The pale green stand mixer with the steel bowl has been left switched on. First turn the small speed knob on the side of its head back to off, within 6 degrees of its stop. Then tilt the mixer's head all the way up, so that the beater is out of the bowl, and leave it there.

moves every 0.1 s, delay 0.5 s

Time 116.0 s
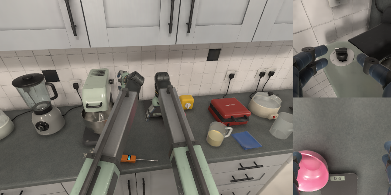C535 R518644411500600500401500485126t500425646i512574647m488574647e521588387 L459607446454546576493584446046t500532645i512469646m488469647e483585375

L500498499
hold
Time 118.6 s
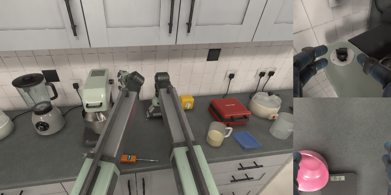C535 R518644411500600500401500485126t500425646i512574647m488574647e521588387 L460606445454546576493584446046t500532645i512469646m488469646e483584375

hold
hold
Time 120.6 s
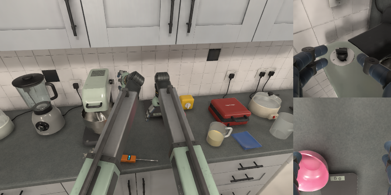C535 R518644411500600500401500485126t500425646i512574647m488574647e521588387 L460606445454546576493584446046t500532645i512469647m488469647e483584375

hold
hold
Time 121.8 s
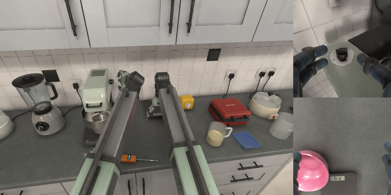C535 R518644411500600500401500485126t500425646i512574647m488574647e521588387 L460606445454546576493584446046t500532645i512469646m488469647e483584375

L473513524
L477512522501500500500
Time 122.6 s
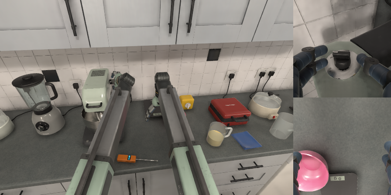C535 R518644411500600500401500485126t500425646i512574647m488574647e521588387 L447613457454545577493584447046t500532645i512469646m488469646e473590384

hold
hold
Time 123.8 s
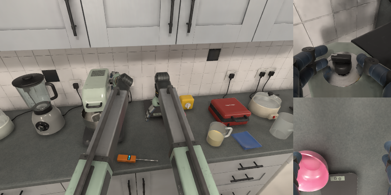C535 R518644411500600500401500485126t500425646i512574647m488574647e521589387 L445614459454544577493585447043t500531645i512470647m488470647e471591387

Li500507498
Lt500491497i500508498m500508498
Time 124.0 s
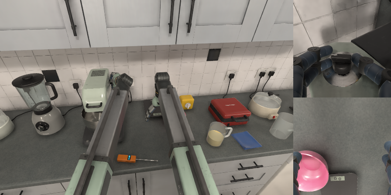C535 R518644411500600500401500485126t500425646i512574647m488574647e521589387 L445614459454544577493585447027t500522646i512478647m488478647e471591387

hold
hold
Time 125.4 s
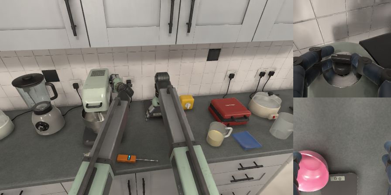C535 R518644411500600500401500485126t500425646i512574647m488574647e521589387 L445614459452521585489595471024t500521645i512479646m488480646e471602382

L500501499522501503500
L500501499519501502500
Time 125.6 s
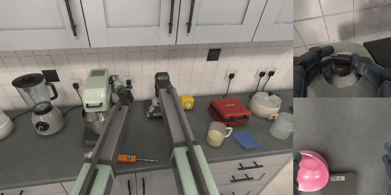C535 R518644411500600500401500485126t500425646i512574647m488574647e521589387 L445614459452509587488598483024t500521645i512479646m488480646e471608381

L500500499514501502500
hold
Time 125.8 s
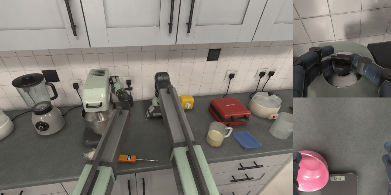C535 R518644411500600500401500485126t500425646i512574647m488574647e521589387 L445614459452498588486599495024t500521645i512479646m488480646e471614380

hold
hold
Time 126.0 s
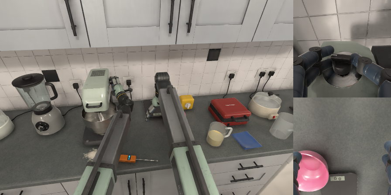C535 R518644411500600500401500485126t500425646i512574647m488574647e521589387 L445614459452486587484598507024t500521645i512479646m488479646e471620381

hold
hold
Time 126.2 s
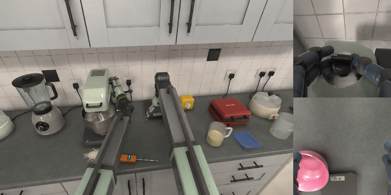C535 R518644411500600500401500485126t500425646i512574647m488574647e521589387 L445614459453477585483597517024t500521645i512479646m488479646e471626382

L505501492t500494498i500505498m500505498
L510503484500499499500t500499500i500501500m500501500
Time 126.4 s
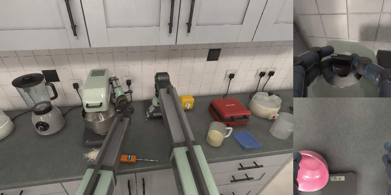C535 R518644411500600500401500485126t500425646i512574647m488574647e521589387 L445614459454473584482596521024t500520645i512479647m488479646e471629383

L517503471499498499500t500501500i500499500m500498500
L522502458498497498500t500503500i500496500m500497500
L523501448496495497500t500506500i500493500m500494500
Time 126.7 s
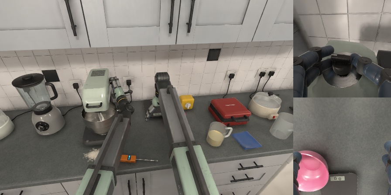C535 R518644411500600500401500485126t500425646i512574647m488574647e521589387 L445614459454472584482596522024t500520645i512479647m488479646e471629383

L523503441496494496500t500506500i500494500
L520505437496493496500t500505500i500496500m500496500
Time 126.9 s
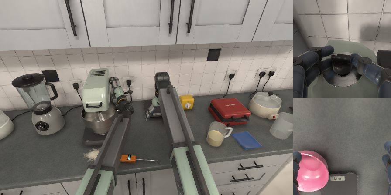C535 R518644411500600500401500485126t500425646i512574647m488574647e521589387 L445614459454472584482596522025t500521645i512479647m488479646e471629383

L517508434496492496500
L513509433496491496500
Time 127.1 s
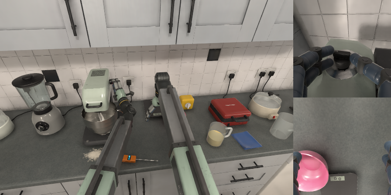C535 R518644411500600500401500485126t500425646i512574647m488574647e521589387 L448615454453473584482596521025t500521645i512479647m488478646e473630379

L508511433496490495500
L503512433496489495500
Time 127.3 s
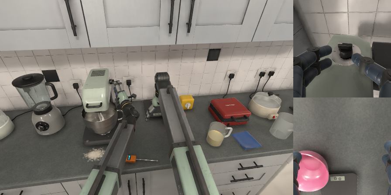C535 R518644411500600500401500485126t500425646i512574647m488574647e521589387 L452616446450475583483597519033t500525645i512475647m488475647e477629373

L498513434496489494500
L491513434496488494500
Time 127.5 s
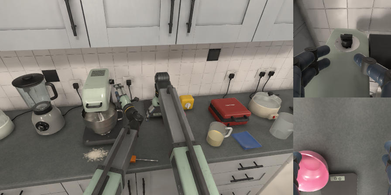C535 R518644411500600500401500485126t500425646i512574647m488574647e521589387 L455617436447478582485598516038t500528645i512473647m488473647e481628364

L484512436496487494500
L474509439495487493500
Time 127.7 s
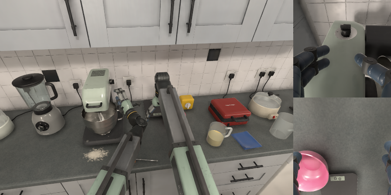C535 R518644411500600500401500485126t500425646i512574647m488574647e521589387 L457618425443481580486598513039t500529645i512472647m488472647e485628355

L467506445495487493500
L465503456495488493500
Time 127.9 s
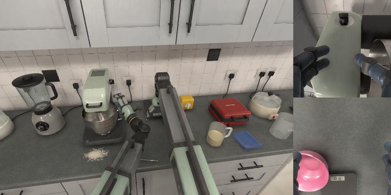C535 R518644411500600500401500485126t500425646i512574647m488574647e521589387 L458621415438484577488599511039t500529645i512472647m488472647e488628346

L468500468496490495500
L479499482
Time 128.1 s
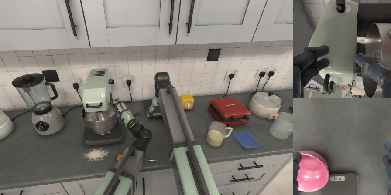C535 R518644411500600500401500485126t500425646i512574647m488574647e521589387 L457623404433488573491599508039t500529645i512472647m488472647e489628338

L488499491
L495499497
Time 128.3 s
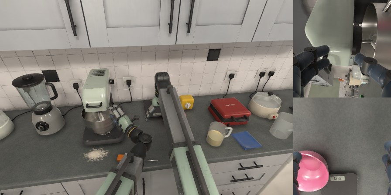C535 R518644411500600500401500485126t500425646i512574647m488574647e521589387 L453624394428493569494600505039t500529645i512472647m488472647e489627331

hold
hold
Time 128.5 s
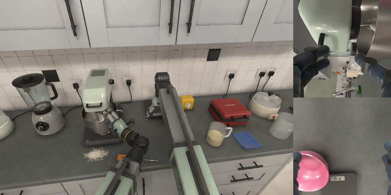C535 R518644411500600500401500485126t500425646i512574647m488574647e521589387 L447625387423497564498600502039t500529645i512472647m488472647e486625325

hold
hold
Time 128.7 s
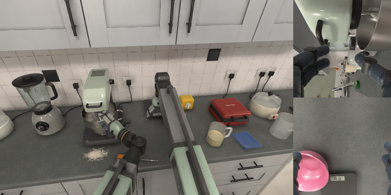C535 R518644411500600500401500485126t500425646i512574647m488574647e521589387 L444625384421499562499600501039t500529645i512472647m488472647e484624323

hold
L500500500
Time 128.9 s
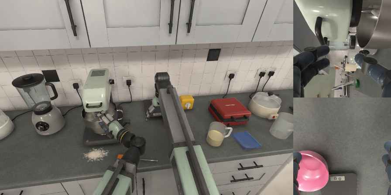C535 R518644411500600500401500485126t500425646i512574647m488574647e521589387 L443625384421499561499600500039t500529645i512472647m488472647e484624323

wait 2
Lt500497501i500501501m500501501
Lt500482503i500499505m500505504
Lt500461500i500512507m500512507
Lt500444490i500518507m500517507
Lt500448482i500518504
hold
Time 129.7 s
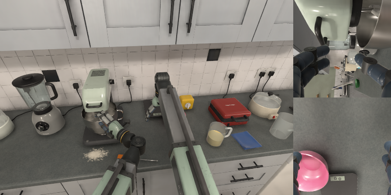C535 R518644411500600500401500485126t500425646i512574647m488574647e521589387 L443625384421499561499600500039t500529645i512472647m488472647e484624323

Lt500479486i500510499
Lt500483489m500512499
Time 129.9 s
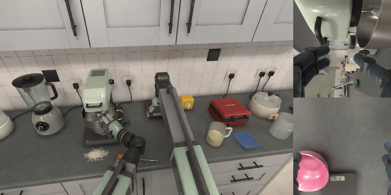C535 R518644411500600500401500485126t500425646i512574647m488574647e521589387 L443625384421499561499600500035t500524646i512472648m488473648e484624323

Lt500486490i500511499m500511499
L496499503t500485489m500511499
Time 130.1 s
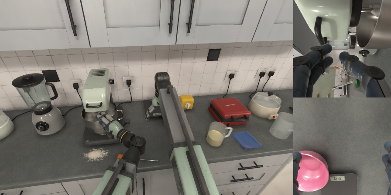C535 R518644411500600500401500485126t500425646i512574647m488574647e521589387 L443625384421499561499600500000t500494647i512478654m488480654e484624323

L489499509t500486489i500510499m500510499
L482499514t500484488i500508499m500511499
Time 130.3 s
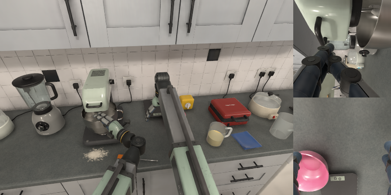C535 R518644411500600500401500485126t500425646i512574647m488574647e521589387 L443625384421499561499600500000t500480644i512478657m488478657e484624323

L477498518t500483487i500509499m500512499
L478496517t500482486i500508499m500511499
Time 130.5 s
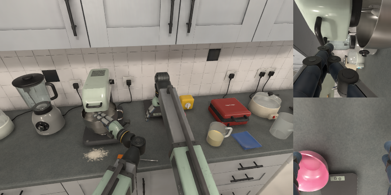C535 R518644411500600500401500485126t500425646i512574647m488574647e521589387 L443625384421499561499600500000t500479644i512478657m488477657e484624323

L483493513t500482485
L490489508
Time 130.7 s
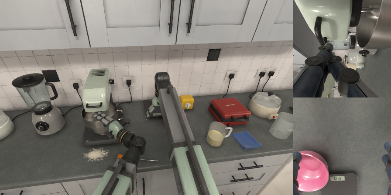C535 R518644411500600500401500485126t500425646i512574647m488574647e521589387 L443625384421499561499600500000t500481644i512477658m488478658e483624323

L495483505499500499500t500482484i500507499
L497476504498501499500t500482485
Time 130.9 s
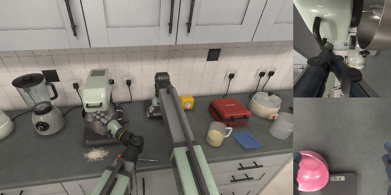C535 R518644411500600500401500485126t500425646i512574647m488574647e521589387 L441625386421499561499600500000t500482645i512478658m488478658e482624325

L498469505497501499500t500482484m500509499
L498459509496501500500t500476479i500502500m500507499
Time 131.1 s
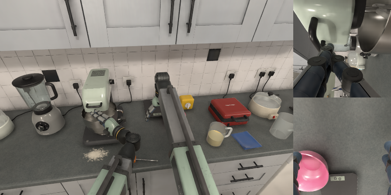C535 R518644411500600500401500485126t500425646i512574647m488574647e521589387 L437625389421499561499600500000t500482645i512478658m488479658e479624327

L497450513495501500500t500477480i500502500
L497444518495502500500t500479482i500501500
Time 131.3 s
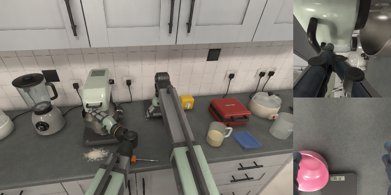C535 R518644411500600500401500485126t500425646i512574647m488574647e521589387 L435624390421499561500600500000t500483645i512479658m488479658e477623329

L496442522494502499500t500478480i500501500m500506499
L495441526494502499500
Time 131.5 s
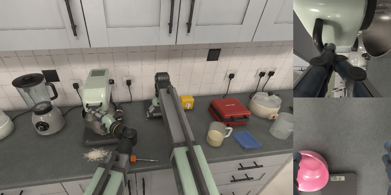C535 R518644411500600500401500485126t500425646i512574647m488574647e521589387 L434621391421501561500600499000t500484645i512482657m488481657e477620329

L495441530493502499500t500479480i500501500
L494443534493502499500t500482483i500501500m500506499
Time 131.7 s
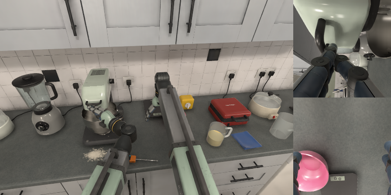C535 R518644411500600500401500485126t500425646i512574647m488574647e521588387 L434616392421503562501600497000t500485645i512484657m488482657e477615330

L494446536494502499500t500480481
L494450538494502499500t500479480
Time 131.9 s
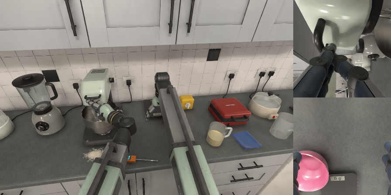C535 R518644411500600500401500485126t500425646i512574647m488574647e521588387 L434608394422505562501600494000t500484644i512482657m488481657e476608332

L494455538494502500500t500480481
L494460537495502500500t500479481
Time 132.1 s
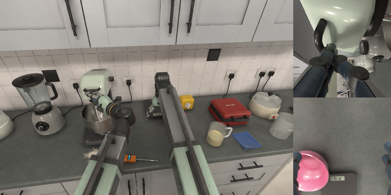C535 R518644411500600500401500485126t500425646i512574647m488574647e521588387 L433600398422508563502600490000t500484644i512482657m488480657e476600336

L495466534496502499500t500480481
L495472531496501499500t500479481
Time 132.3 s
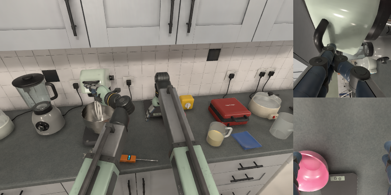C535 R518644411500600500401500485126t500425646i512574647m488574647e521588387 L432591403423511563502599486000t500484643i512482657m488481657e475591341

L496477527t500480481
L497482521497501500500t500479481
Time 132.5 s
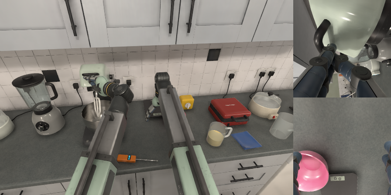C535 R518644411500600500401500485126t500425646i512574647m488574647e521589387 L431584409424513563503598483000t500485643i512483657m488481657e474583346

L498488514t500479480
L499492509t500481483
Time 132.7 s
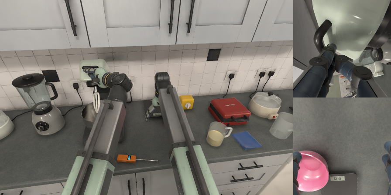C535 R518644411500600500401500485126t500425646i512574647m488574647e521589387 L430577414424516564503598479000t500485643i512483657m488482657e473576352

L499495505t500480481
Lt500480481i500501500
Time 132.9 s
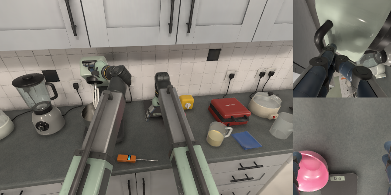C535 R518644411500600500401500485126t500425646i512574647m488574647e521589387 L430573419425518564504597477000t500485643i512483657m488482657e472571357

L500497502t500481482
Lt500480481
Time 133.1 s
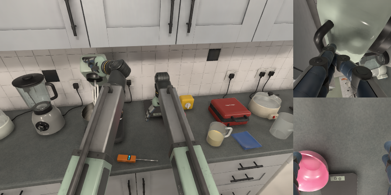C535 R518644411500600500401500485126t500425646i512574647m488574647e521589387 L429570423425519564504597475000t500485643i512483657m488482657e472568362

hold
L500498500t500481482
